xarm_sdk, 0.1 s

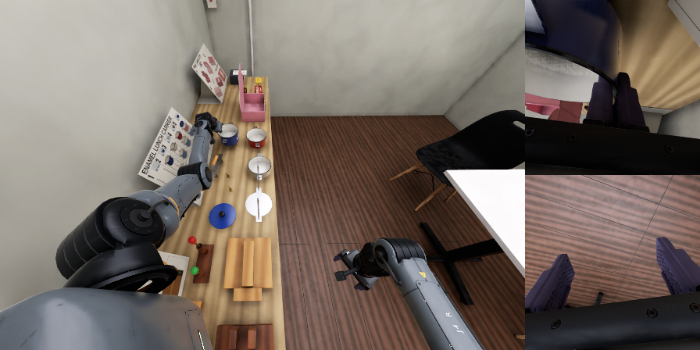R 515 -15 44, 0 0 -100, 0 100 0, 94. L 385 914 86, 37 49 -79, -80 60 0, 8. Base. Head 60 54. Camera 196 63 778, 29 51 -81, 87 -50 0
right.set_servo_cartesian([514.7, -15.4, 44.0, -180.0, -0.1, 180.0])
right.set_gripper_position(850)
left.set_servo_cartesian([384.7, 913.6, 86.4, -179.9, 37.9, -126.8])
left.set_gripper_position(73)
base.move(0.0, 0.0, 0.0)
head.move(60.0, 54.1)

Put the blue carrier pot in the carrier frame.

right.set_servo_cartesian([515.0, -14.9, 44.1, -180.0, 0.0, 180.0])
left.set_servo_cartesian([366.3, 902.3, 134.4, -179.9, 37.9, -121.3])
left.set_gripper_position(0)
base.move(0.1, -0.2, 0.0)
head.move(59.9, 54.0)
